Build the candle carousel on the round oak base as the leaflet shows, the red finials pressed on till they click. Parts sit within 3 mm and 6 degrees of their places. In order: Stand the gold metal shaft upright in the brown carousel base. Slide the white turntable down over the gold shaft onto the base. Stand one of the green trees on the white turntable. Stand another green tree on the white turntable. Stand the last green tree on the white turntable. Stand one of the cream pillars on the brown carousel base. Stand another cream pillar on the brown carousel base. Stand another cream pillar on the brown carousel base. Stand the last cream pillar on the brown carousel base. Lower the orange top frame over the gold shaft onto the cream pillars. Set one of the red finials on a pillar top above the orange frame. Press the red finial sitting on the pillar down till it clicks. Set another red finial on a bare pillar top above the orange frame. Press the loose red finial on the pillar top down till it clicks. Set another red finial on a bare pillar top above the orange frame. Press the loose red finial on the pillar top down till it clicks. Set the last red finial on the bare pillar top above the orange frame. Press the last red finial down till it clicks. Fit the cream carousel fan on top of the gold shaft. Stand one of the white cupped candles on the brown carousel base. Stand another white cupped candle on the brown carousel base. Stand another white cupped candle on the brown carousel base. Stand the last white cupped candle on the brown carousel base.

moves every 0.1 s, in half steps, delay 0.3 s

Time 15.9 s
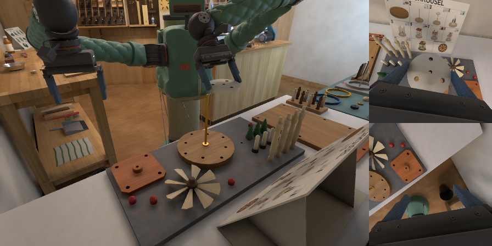C530 R427557379500600500403500477110e355532478 L530555399532571438411500455103e614487506

L442502499e444508467
L444504501e446508469
L464506502e462512474
L486508502
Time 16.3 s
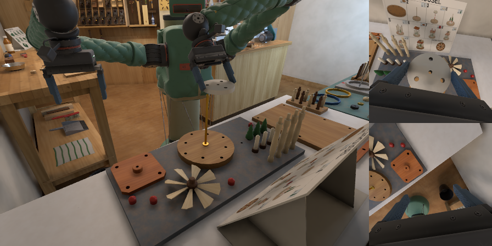C530 R427557379500600500403500477110e355532479 L523555399532571437411500454103e608487503

L500506502
hold
hold
hold
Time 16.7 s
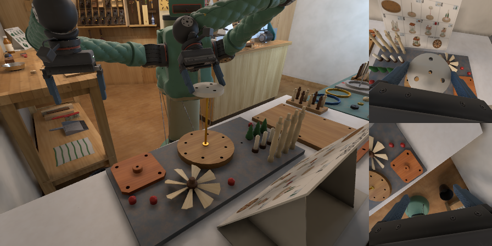C530 R427557379500600500403500477110e355532478 L518557399532571437411500454103e604487501

hold
hold
hold
hold
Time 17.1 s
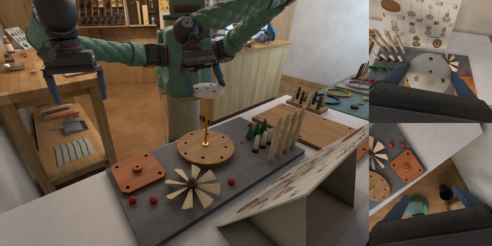C530 R427557379500600500403500477110e355532479 L518557399532571437411500455103e603487501

hold
L502498504
L502500504
L502504504
L502506504
L502504502
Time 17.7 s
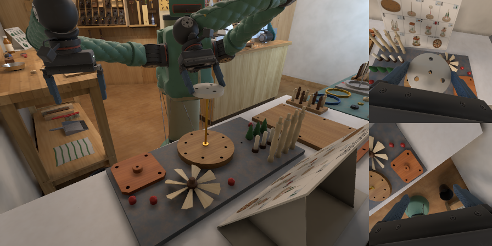C530 R427557379500600500403500477110e355532478 L518558399532571437411500455103e604487501

L502504502
hold
L502502504
hold
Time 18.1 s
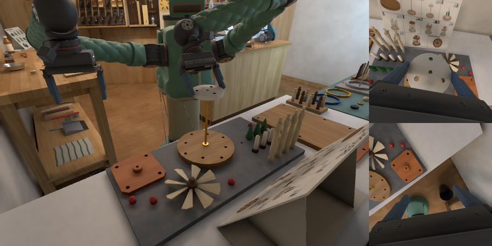C530 R427557379500600500403500477110e355532478 L518560399532571437411500454103e604488501

hold
hold
L502514502
L502534502e490524478
